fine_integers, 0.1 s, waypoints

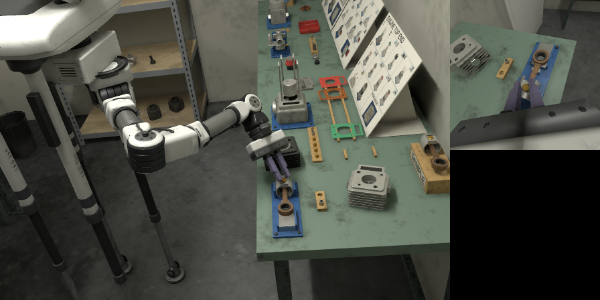R 759 -67 76, 51 -49 -71, -69 -72 1, 17. Base. Camera 1020 -1065 912, -32 75 -57, 95 29 -15
75893,-6694,7609,24729,-9854,10218,1662,0,0,0

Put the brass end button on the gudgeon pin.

75854,-6679,7701,24729,-9859,10211,2618,10,-8,0
